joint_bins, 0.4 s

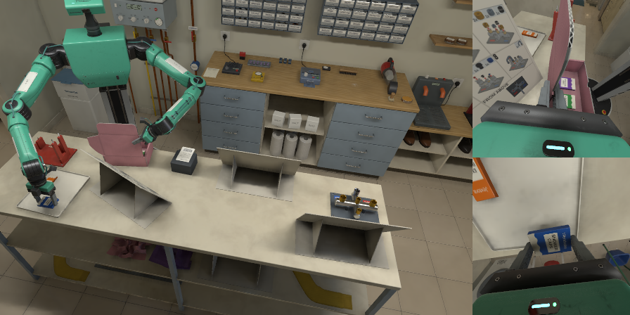R joints 74 25 -86 43 -103 73 -134, 801 -321 62, 11 -6 -99, 44 90 -1, 77. L joints 63 44 -71 86 125 -70 -81, 595 128 187, -23 -79 -57, -95 31 -5, 7. Torso joints 746. Base. Camera 1946 270 1308, -68 22 -70, 27 96 4

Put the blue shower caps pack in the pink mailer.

130 133 128 139 128 132 133 162 128 128 128 128 128 128 128 0 128 128 128 128
